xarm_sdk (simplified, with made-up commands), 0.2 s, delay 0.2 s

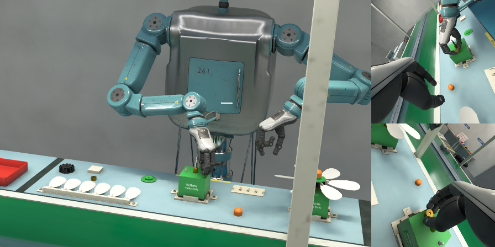R 372 28 100, 0 -1 -100, 87 49 0, 16, tips 15 31 124, 24 62 124, 6 62 124. L 407 232 204, 1 0 -100, -47 88 0, 16, tips 15 -25 124, 16 -68 125, 7 -44 74. Base. Camera 2046 339 810, -93 -21 -31, -24 97 5
right.set_servo_cartesian([372.2, 28.3, 100.4, -179.8, 0.4, 119.6])
right.set_gripper_position(143)
right.move_thumb(14.7, 30.7, 123.6)
right.move_index(23.8, 61.8, 124.4)
right.move_middle(6.4, 62.0, 124.1)
left.set_servo_cartesian([406.8, 231.6, 203.6, -179.8, 0.4, -152.0])
left.set_gripper_position(138)
left.move_thumb(15.3, -25.3, 124.1)
left.move_index(15.5, -67.9, 125.5)
left.move_middle(6.7, -43.9, 74.1)
base.move(0.0, 0.0, 0.0)

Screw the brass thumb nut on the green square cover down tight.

right.set_servo_cartesian([372.1, 28.3, 102.3, -180.1, 0.0, 148.2])
right.set_gripper_position(126)
right.move_thumb(13.6, 33.0, 123.5)
right.move_index(23.7, 61.0, 124.5)
right.move_middle(6.3, 62.1, 124.1)
left.set_servo_cartesian([406.9, 231.5, 203.5, -179.8, 0.4, -152.0])
left.set_gripper_position(132)
left.move_thumb(15.2, -25.4, 124.0)
left.move_index(15.5, -67.7, 125.5)
left.move_middle(6.6, -44.0, 74.2)
